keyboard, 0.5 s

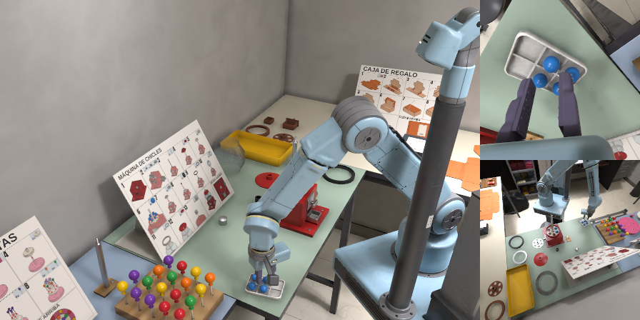R 57 859 848, 0 100 0, -89 0 -46, 28. Base. Camera 918, 0 50 86, 100 0 0

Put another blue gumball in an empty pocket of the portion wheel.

> f13 s1
